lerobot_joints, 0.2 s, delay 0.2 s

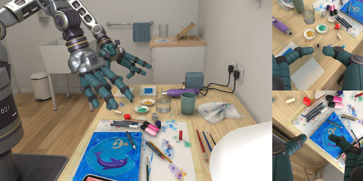R joints -53 52 -56 111 34 25 22, 716 -110 138, 29 -7 -95, 72 -63 27, 78, tips 0 -54 232, 37 164 206, 0 52 234, -37 164 206. L joints 55 43 45 113 -22 9 34, 761 222 126, 52 -50 -69, -70 -71 -2, 28, tips 0 31 208, 37 -164 207, 0 -26 211, -37 -164 207. Torso joints 22. Camera 971 -868 514, -13 91 -38, 99 12 -4
{"right_j1.pos": -53.4, "right_j2.pos": 51.8, "right_j3.pos": -56.3, "right_j4.pos": 111.1, "right_j5.pos": 34.5, "right_j6.pos": 24.6, "right_j7.pos": 21.8, "right_grip.pos": 39, "right_thumb_x.pos": 0.0, "right_thumb_y.pos": -54.4, "right_thumb_z.pos": 231.5, "right_index_x.pos": 36.8, "right_index_y.pos": 164.0, "right_index_z.pos": 206.2, "right_middle_x.pos": 0.0, "right_middle_y.pos": 52.0, "right_middle_z.pos": 234.1, "right_ring_x.pos": -36.8, "right_ring_y.pos": 164.0, "right_ring_z.pos": 206.2, "left_j1.pos": 54.9, "left_j2.pos": 43.4, "left_j3.pos": 45.2, "left_j4.pos": 112.8, "left_j5.pos": -21.7, "left_j6.pos": 9.2, "left_j7.pos": 34.2, "left_grip.pos": 14, "left_thumb_x.pos": 0.0, "left_thumb_y.pos": 31.0, "left_thumb_z.pos": 207.6, "left_index_x.pos": 36.8, "left_index_y.pos": -164.3, "left_index_z.pos": 206.6, "left_middle_x.pos": 0.0, "left_middle_y.pos": -25.7, "left_middle_z.pos": 210.7, "left_ring_x.pos": -36.8, "left_ring_y.pos": -164.3, "left_ring_z.pos": 206.6, "t1.pos": 21.8}

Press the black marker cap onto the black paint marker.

{"right_j1.pos": -58.7, "right_j2.pos": 60.2, "right_j3.pos": -61.8, "right_j4.pos": 109.3, "right_j5.pos": 42.5, "right_j6.pos": 27.6, "right_j7.pos": 40.1, "right_grip.pos": 39, "right_thumb_x.pos": 0.0, "right_thumb_y.pos": -54.9, "right_thumb_z.pos": 231.6, "right_index_x.pos": 36.9, "right_index_y.pos": 164.1, "right_index_z.pos": 206.1, "right_middle_x.pos": 0.0, "right_middle_y.pos": 52.4, "right_middle_z.pos": 234.2, "right_ring_x.pos": -36.9, "right_ring_y.pos": 164.1, "right_ring_z.pos": 206.1, "left_j1.pos": 65.4, "left_j2.pos": 56.1, "left_j3.pos": 56.0, "left_j4.pos": 109.8, "left_j5.pos": -27.0, "left_j6.pos": 12.7, "left_j7.pos": 22.2, "left_grip.pos": 13, "left_thumb_x.pos": 0.0, "left_thumb_y.pos": 29.1, "left_thumb_z.pos": 207.9, "left_index_x.pos": 36.9, "left_index_y.pos": -163.5, "left_index_z.pos": 207.0, "left_middle_x.pos": 0.0, "left_middle_y.pos": -26.3, "left_middle_z.pos": 210.9, "left_ring_x.pos": -36.9, "left_ring_y.pos": -163.5, "left_ring_z.pos": 207.0, "t1.pos": 21.6}
